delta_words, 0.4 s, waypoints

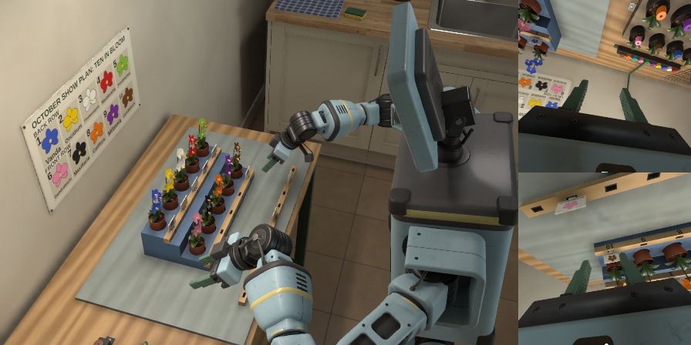R 56 1184 1381, -49 86 15, -29 1 -96, 53. L -111 991 773, -73 66 17, -23 0 -97, 59. Base. Camera 2124, 1 66 75, 100 -2 0

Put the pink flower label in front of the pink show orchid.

R right 87 down 12 near 2 tipaway 0 L right 0
